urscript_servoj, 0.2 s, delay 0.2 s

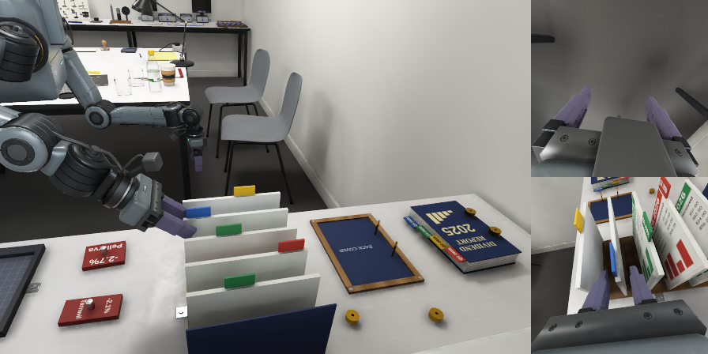R joints 63 123 -90 112 -13 5 -88, 356 -667 894, 76 -9 -64, -12 -99 0, 36. L joints 16 -7 -22 81 -6 -99 28, 490 44 635, 0 0 -100, 0 -100 0, 94. Torso joints 291. Base. Camera 303 -1183 1310, 32 79 -52, 94 -35 5
servoj([1.0927, 2.1443, -1.5787, 1.9508, -0.2190, 0.0941, -1.5382]) # right
rq_move(158) # right
servoj([0.2794, -0.1307, -0.3762, 1.4138, -0.1007, -1.7221, 0.4966]) # left
rq_move(0) # left
set_torso([0.291])
set_base([0.000, 0.000, 0.0000])

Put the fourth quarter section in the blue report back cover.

servoj([1.0936, 2.1401, -1.5879, 1.9478, -0.2110, 0.0909, -1.5416]) # right
rq_move(255) # right
servoj([0.2799, -0.1309, -0.3765, 1.4122, -0.1006, -1.7207, 0.4968]) # left
